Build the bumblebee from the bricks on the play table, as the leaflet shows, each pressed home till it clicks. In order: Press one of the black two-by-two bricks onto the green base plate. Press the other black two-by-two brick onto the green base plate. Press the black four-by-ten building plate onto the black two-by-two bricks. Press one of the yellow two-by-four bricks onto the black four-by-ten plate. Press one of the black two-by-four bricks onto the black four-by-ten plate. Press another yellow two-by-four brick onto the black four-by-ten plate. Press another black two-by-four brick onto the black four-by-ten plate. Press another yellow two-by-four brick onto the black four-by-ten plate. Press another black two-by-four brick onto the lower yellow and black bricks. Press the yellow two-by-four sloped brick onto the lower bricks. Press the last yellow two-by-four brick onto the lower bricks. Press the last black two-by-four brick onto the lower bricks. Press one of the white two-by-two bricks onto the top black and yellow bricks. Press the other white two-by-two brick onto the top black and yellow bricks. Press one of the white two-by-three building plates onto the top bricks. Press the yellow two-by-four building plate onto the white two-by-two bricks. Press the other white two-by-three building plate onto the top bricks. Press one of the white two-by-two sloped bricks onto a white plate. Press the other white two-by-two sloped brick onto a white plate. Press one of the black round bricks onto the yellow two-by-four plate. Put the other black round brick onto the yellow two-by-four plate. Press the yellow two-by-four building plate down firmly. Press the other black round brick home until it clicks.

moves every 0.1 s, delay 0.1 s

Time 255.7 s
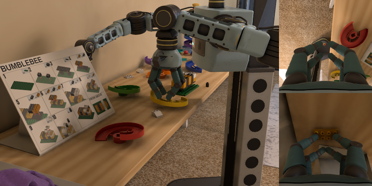C518 R439618603496598481597499477035t518475630i519526631m481507626r481494625e497544663 L520578493500600502409500541013t519514631i519485631m481486631r481514631e591542470

R507465501t500508499i500487497m500507503r500493503
R519460500t500506499i500489497m500508503r500492503e504474516
R533459501t500507498i500488497m500506502r500494502e508470525
R550464501t500509498i500486496m500501500r500499500
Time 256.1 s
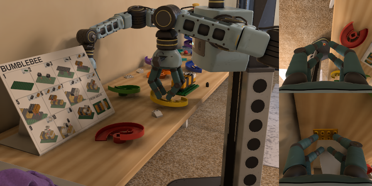C518 R442608603496598481597500477035t518475631i519526631m481512628r481489627e497538667 L520578493500600502409500541013t519514631i519485631m481486631r481514631e591542470

R561470502500498500500t500510498i500483496m500496499r500504499
R565477502500490499500t500512497i500481495m500494498r500506498
R562482501501481499500t500513496i500479493m500493497r500507497
R549488501501470499500t500514495i500477492m500493497r500507497
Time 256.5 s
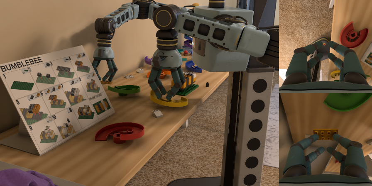C518 R464595604496598481599501483035t518475631i519526631m481510627r481491627e502528679 L520578493500600502409500541013t519514631i519485631m481486631r481514631e591542470

R537492501501463499500
R527495501501459499500m500497499r500503499
R524495501501457499500e499501499
R522495501500457499500e499500498
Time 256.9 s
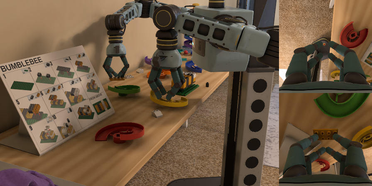C518 R477593604504598482596501527035t518475631i519526631m481507626r481494626e504527684 L520578493500600502409500541013t519514631i519485631m481486631r481514631e591542470

R522495501500457499500
R522496500500458500500
R521496500501458500500
R521496500501458500500
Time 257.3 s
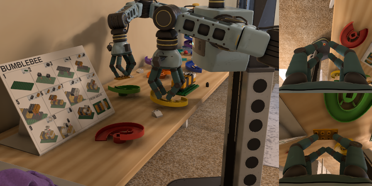C518 R485591604512598487569500572035t518475631i519526631m481507626r481494626e504527683 L520578493500600502409500541013t519514631i519485631m481486631r481514631e591542470

R522496501500458500500
R522495501500458500500
R522495501500458501500
R522495500500458501500e497497492
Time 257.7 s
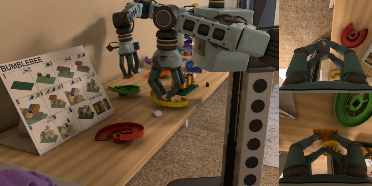C518 R492589604516599496524500597035t518475631i519526631m481507626r481494626e503528681 L520578493500600502409500541013t519514631i519485631m481486631r481514631e591542470

R522496500500458500500e497497492
R522496501500458500500e497498491
R522496501500458500500e497499491
R522496501499458500500e498498492
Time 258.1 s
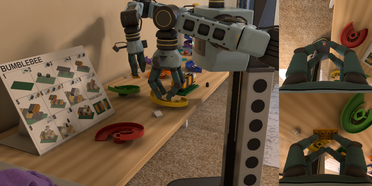C518 R499588604516599504478500597035t518475631i519526631m481507626r481494626e502527678 L520578493500600502409500541013t519514631i519485631m481486631r481514631e591541470

R522495500499458500500
R522496500499458500500
R522496501500459500500
R522496501500462500500
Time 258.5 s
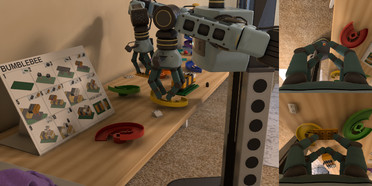C518 R507587605511599511427500568035t518475631i519526631m481507626r481494626e501526675 L520578493500600502409500541013t519514631i519485631m481486631r481514631e591542470

R523496501500465500500
R523495501499471500500
R524495502499476500500
R522496501500484500500
